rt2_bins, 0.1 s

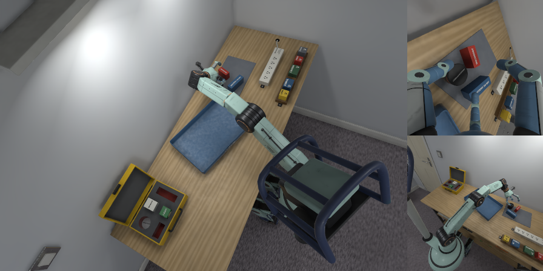R 598 -397 989, -5 -75 -66, -88 -29 39, 89, tips 0 -53 147, 46 26 147, -45 26 147. Base. Camera 123 391 2085, 30 -33 -90, -89 -44 -14

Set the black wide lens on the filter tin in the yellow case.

0 129 126 122 128 128 128 94 128 128 128 128 128 128 128 128 128 128 128 128
